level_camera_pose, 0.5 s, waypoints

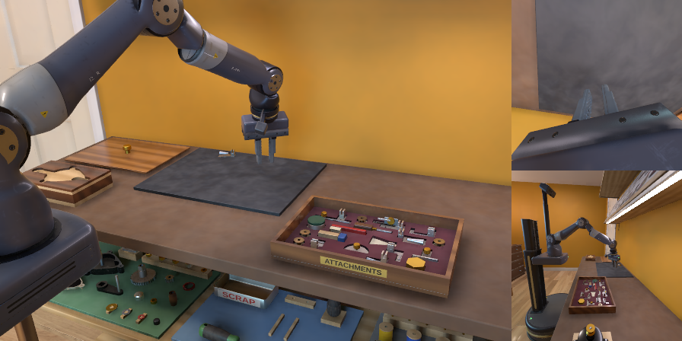R 0 451 1182, -3 98 22, -99 0 -17, 21. Base. Camera 515, -2 38 92, 100 6 0
R500613546497598522401500483021 B500500500

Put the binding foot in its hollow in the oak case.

R476614588507595529403500523021
